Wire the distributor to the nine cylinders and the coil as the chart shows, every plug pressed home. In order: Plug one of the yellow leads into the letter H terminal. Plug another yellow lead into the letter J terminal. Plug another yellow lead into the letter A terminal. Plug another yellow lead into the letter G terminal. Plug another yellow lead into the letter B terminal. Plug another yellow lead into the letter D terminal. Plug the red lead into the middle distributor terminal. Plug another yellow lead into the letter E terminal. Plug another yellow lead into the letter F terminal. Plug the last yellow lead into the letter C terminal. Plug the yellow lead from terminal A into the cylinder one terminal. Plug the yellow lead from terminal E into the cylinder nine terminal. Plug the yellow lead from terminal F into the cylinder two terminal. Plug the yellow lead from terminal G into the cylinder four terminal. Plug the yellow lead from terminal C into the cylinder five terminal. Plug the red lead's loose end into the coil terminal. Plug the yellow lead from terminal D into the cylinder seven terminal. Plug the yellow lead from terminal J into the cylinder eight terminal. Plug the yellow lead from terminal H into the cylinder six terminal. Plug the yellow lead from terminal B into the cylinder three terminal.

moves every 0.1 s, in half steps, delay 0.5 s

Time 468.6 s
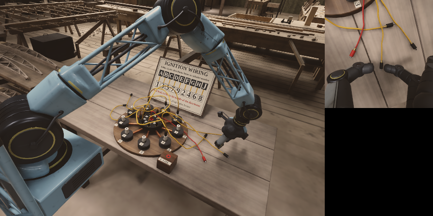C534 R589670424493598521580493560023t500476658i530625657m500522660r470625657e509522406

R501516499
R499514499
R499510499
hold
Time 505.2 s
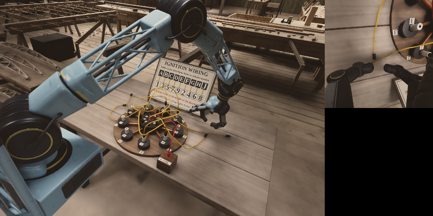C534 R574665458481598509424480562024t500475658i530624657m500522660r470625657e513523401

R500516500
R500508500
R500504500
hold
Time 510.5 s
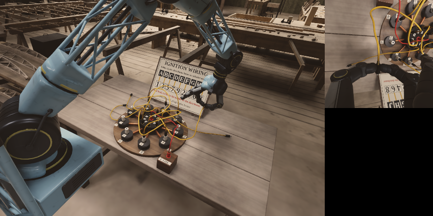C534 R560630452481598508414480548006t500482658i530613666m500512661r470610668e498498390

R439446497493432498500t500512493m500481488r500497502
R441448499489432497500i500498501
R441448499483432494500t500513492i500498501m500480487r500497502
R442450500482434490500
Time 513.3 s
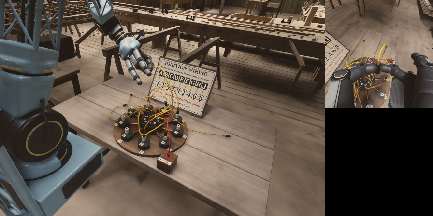C534 R491589456573562472471490405006t500483658i530596676m500512661r470597676e439468388

R436546523494498462500
R437550522494500465500
R436556523495500466500
R440562524495500469500
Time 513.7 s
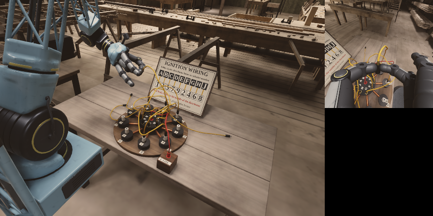C534 R480592459585544472471494404006t500483658i530596676m500512661r470597676e437474401

R450574520495500474500
R461588518498500480500
R471604516497500489500
R480612517497500494500e463602566
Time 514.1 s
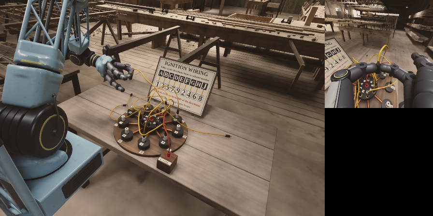C534 R466602464594519471471497404006t500483658i530596676m500512661r470597676e430489425

R486608514e436586548
R487600510e412572532
R489588505e412562521
R496578504e445558517
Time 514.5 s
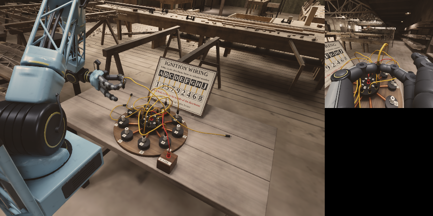C534 R456618469596501471471500404006t500483658i530596676m500512661r470597676e421510446

R500568503
R501558499
R500548500
R500536500
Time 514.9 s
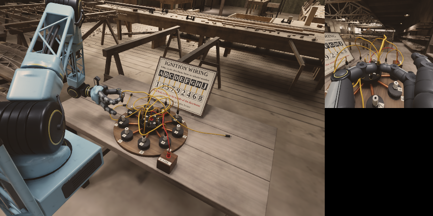C534 R453641471596499470470500404006t500483658i530596676m500512661r470597676e407530457

R500522500
R500510497
R499504499501498501500
R500502500
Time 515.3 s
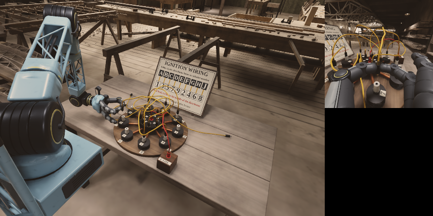C534 R453655472596499470470500404006t500483658i530596676m500512661r470597676e400543461

hold
hold
R503504500
R506510500
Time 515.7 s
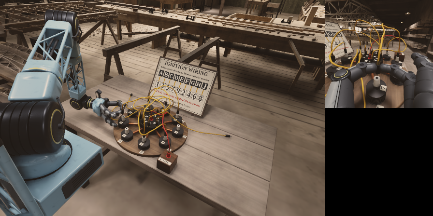C534 R453659471596499471471500404006t500483658i530596676m500512661r470597676e399548463

R506512500
R504510501
R501508501
R500510500
R499510499
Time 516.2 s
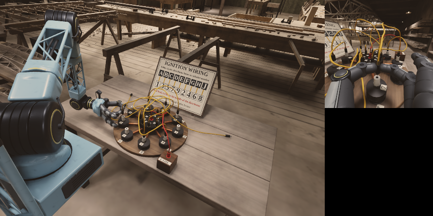C534 R453660472596500471471500404006t500483658i530596676m500512661r470597676e399548463

R500512500
R501514499
R500518500
R500516500
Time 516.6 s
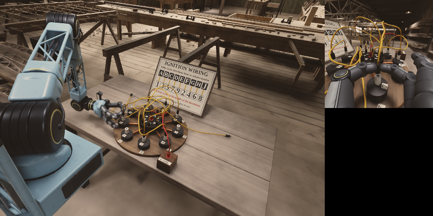C534 R454662472596500471471500404006t500483658i530596676m500512661r470597676e399550464

R500512500
R501512499
hold
hold
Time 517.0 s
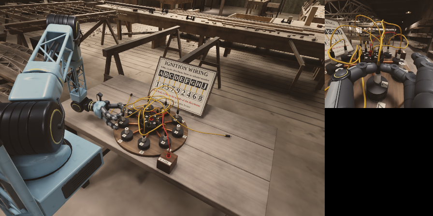C534 R453664472596500471471500404005t500483658i530596676m500512661r470597676e399552464

R501504499
R501500499
R503498500
hold
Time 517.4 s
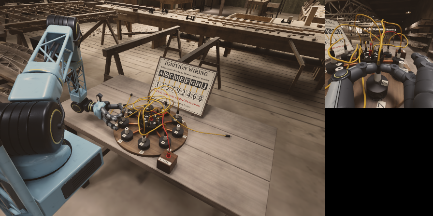C534 R453665472596500471471500404005t500483658i530596676m500512661r470597676e399553464

hold
Rt500509495m500485491
Rt500500501m500499500
Rt500499500m500501500
Rt500499500
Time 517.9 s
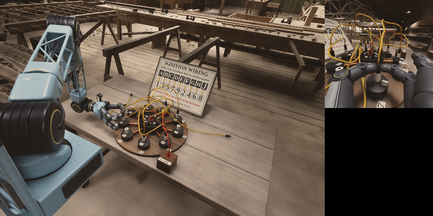C534 R453665472596500472472500404005t500483658i530596676m500512661r470597676e399552464

Rt500499500m500501500
R501500499t500498500m500501500
Rt500494500i500502499m500505500r500502499
Rt500490500i500515492m500510499r500514492
Ri500517491r500517490
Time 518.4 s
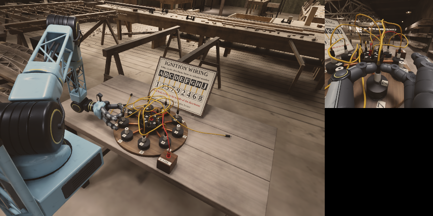C534 R453665472596500471471500404008t500482658i530596676m500513661r470597676e399552464

Rt500496500i500516490m500505499r500516490
Rt500501500i500515489r500514490
Ri500512490r500512491
R496498501t500502500i500510492
R487496504r500504496
R472494508r500503497
